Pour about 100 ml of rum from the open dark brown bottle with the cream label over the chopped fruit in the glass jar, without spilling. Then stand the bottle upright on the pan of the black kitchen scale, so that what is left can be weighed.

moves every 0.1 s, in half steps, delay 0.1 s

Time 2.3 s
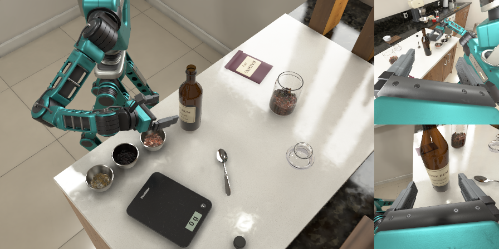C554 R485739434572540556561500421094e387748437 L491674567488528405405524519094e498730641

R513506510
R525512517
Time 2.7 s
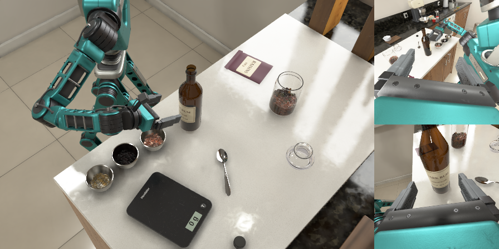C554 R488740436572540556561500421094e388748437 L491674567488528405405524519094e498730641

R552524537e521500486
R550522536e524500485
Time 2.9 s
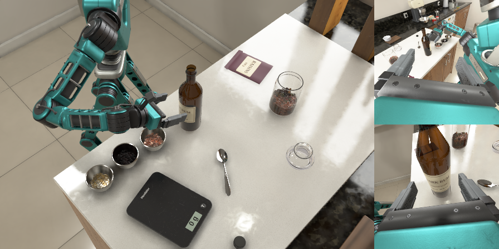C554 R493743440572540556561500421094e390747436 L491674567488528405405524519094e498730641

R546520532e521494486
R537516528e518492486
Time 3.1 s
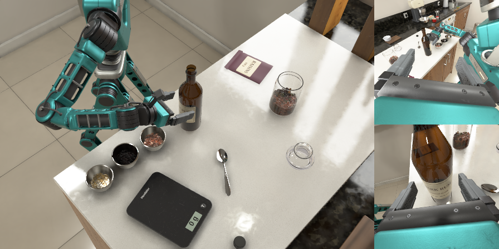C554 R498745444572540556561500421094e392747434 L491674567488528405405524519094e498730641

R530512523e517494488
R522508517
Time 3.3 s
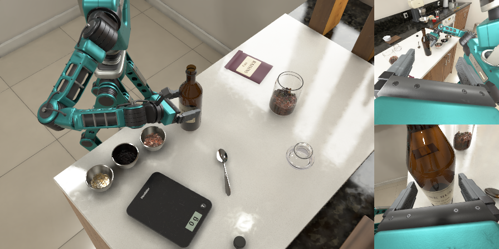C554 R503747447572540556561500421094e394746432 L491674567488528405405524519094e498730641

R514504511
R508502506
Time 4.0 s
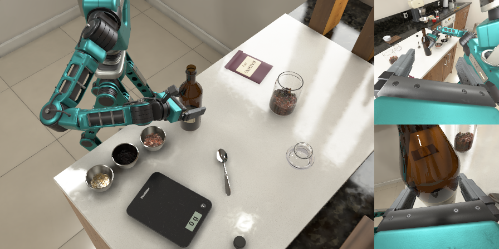C554 R507748450572540556561500421094e397745431 L491674567488528405405524519094e498730641

hold
hold
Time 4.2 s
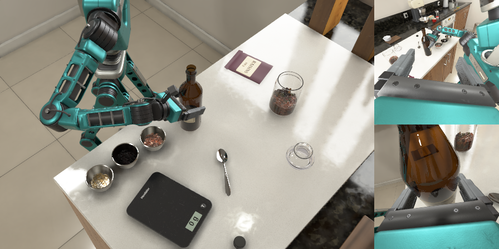C554 R507748450572540556561500421085e397745431 L491674567488528405405524519094e498730641

hold
hold
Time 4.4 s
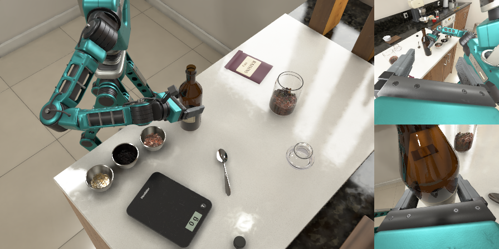C554 R507748450572540556561500421079e397745431 L491674567488528405405524519094e498730641

hold
R500486503
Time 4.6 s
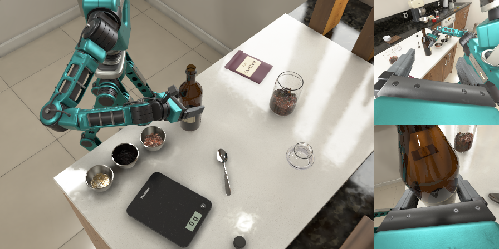C554 R507748450572540556561500421079e397745431 L491674567488528405405524519094e498730641

R502466507
R512442517500500500500
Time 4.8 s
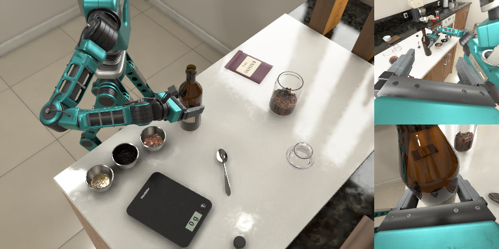C554 R507748450572541556561500421079e397745430 L491675567488528405405524519094e498730641

R521430531502498501500e534474476
R535432550509496504500e552466469
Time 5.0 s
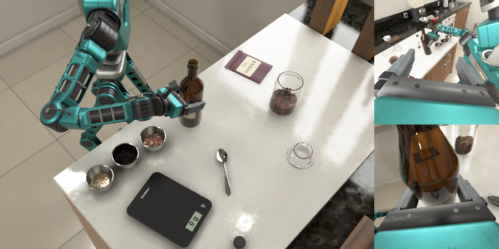C554 R508742452572541556561501421079e399742428 L491674567488528405405524519094e498730641

R544444561517494511500e564454466
R545462567522494517500
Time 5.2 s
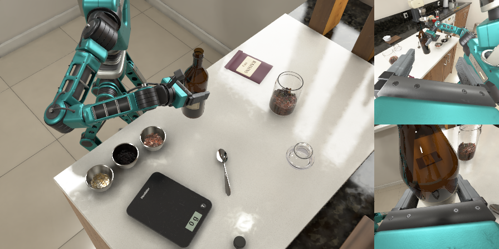C554 R512735457570541558563504422079e404738425 L491674567488528405405524519094e498730641

R543472563525494519500
R540482556527494521500
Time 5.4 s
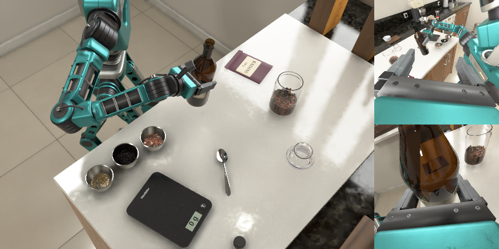C554 R517731465565541564564515425079e412732421 L491674567488528405405524519094e498730641

R540488553526494522500
R540494553526494522500
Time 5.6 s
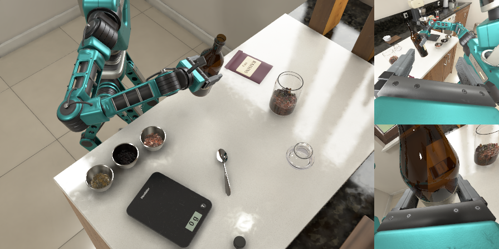C554 R521729471560539570564528429079e418726419 L491674567488528405405524519094e498730641

R541496552526496522500
R542498550525496524500
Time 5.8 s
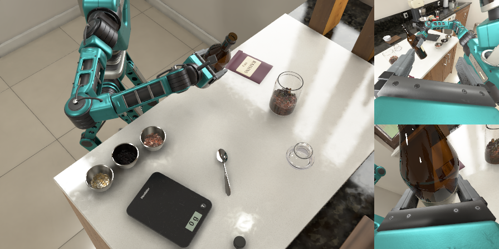C554 R526728477555537575563541434079e426721418 L491674567488528405405524519094e498730641

R542500550525494524500
R544504548525494524500
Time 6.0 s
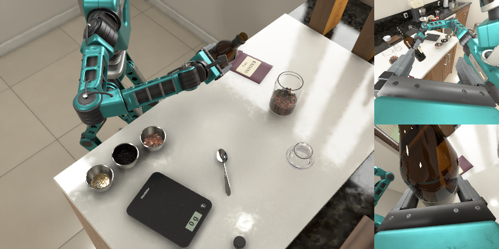C554 R531728483550535579560553439079e433715418 L491674567488528405405524519094e498730641

R542506544525496524500
R542506540525498524500
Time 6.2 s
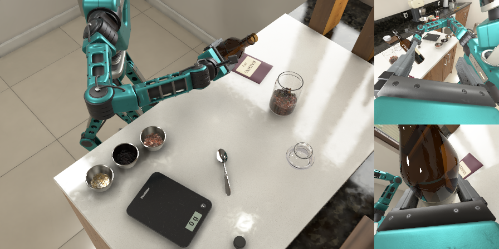C554 R535729489544532584556563446079e441710419 L491674567488528405405524519094e498730641

R540508536525498524500
R538512532525496527500
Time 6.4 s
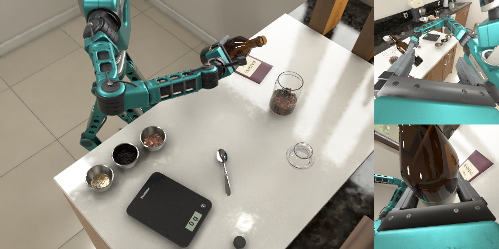C554 R540730494541528587550573453079e449708421 L491674567488528405405524519094e498730641

R538512526525496527500
R535512520523498525500
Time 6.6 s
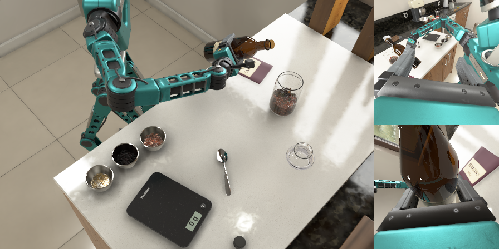C554 R545732497537524590542582461079e456708424 L491674567488528405405524519094e498730641

R532512514522500524500
R525512507520500520500
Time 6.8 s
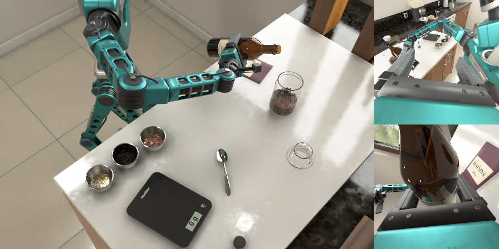C554 R549734500533519592534589469079e462709426 L491675567488528405405524519094e498730641

R522510501518500519500
R517508498515500517500
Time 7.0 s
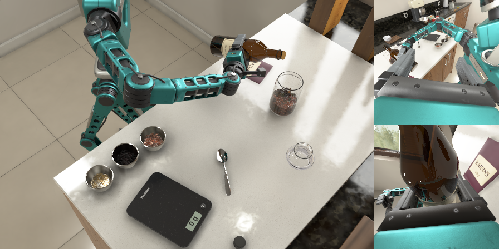C554 R552735501532515594527593476079e466710428 L491675567488528405405524519094e498730641

R511506499512500514500
R507504498510502510500
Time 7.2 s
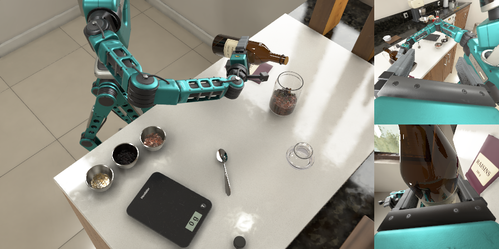C554 R554737501531511594521596482079e469712430 L491675567488528405405524519094e498730641

R505502496508502506500
R502500497505500504500
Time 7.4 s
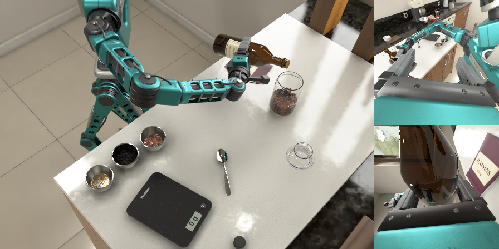C554 R555738500531509595517597485079e470713430 L491675567488528405405524519094e498730641

hold
hold
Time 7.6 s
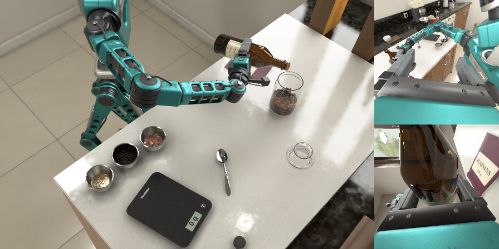C554 R556738500531508595515598487079e470713431 L491675567488528405405524519094e498730641

hold
R498496499502500501500
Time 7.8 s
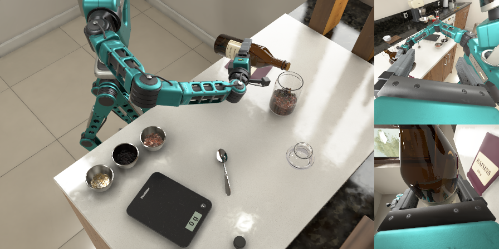C554 R556738500531508595515598487079e470713431 L491675567488528405405524519094e498730641

R500496497502502501500
R502496494502504501500
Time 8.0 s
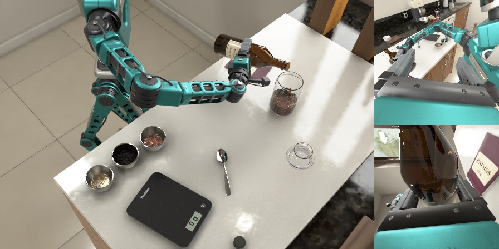C554 R556738500531508595515598487079e470713431 L491675567488528405405524519094e498730641

R504494491503506500500
R506494489503508500500
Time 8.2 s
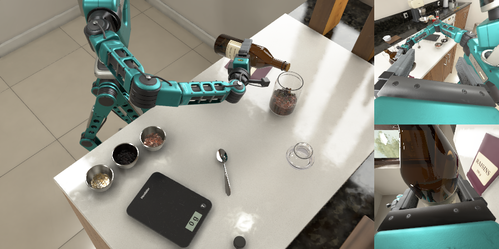C554 R556738499532508594515598487079e470713430 L491675567488528405405524519094e498730641

R505496494503506500500
R501496498
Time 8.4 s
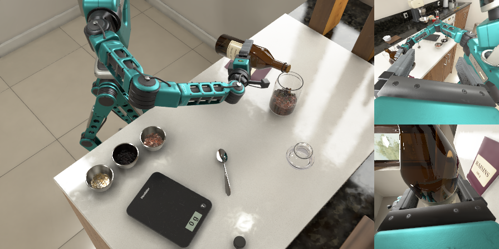C554 R557738498535507593515598487079e469714430 L491675567488528405405524519094e498730641

R500496500
hold
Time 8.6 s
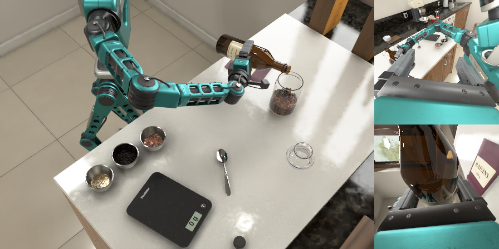C554 R557738498536507593515598487079e468714430 L491675567488528405405524519094e498730641

hold
hold
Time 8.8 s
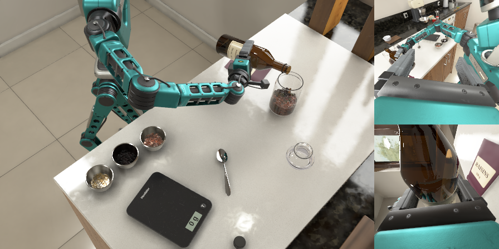C554 R557738498536507593515598487079e468714430 L491675567488528405405524519094e498730641

hold
R499494502
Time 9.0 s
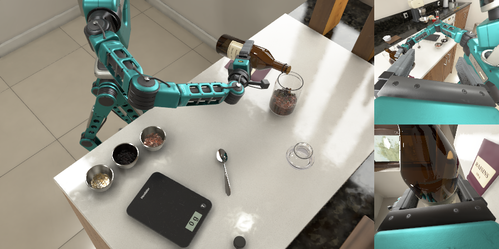C554 R557738498536507593515598487079e468714430 L491675567488528405405524519094e498730641

hold
hold
